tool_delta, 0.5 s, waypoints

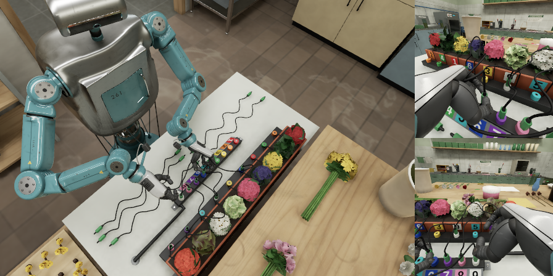R -69 917 316, 59 77 25, 47 -7 -88, 12, tips 17 28 107, 17 66 107, 7 43 74. L 42 1013 416, 4 74 -67, -100 0 -5, 2, tips 18 -34 107, 18 -57 109, 7 -45 63. Base. Camera 1945, 5 87 50, 100 -5 0

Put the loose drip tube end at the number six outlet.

R500500500500500500499t500499499i500500500m500500500 L492500507502501502498t503476484i505523482m500500500 B500500500
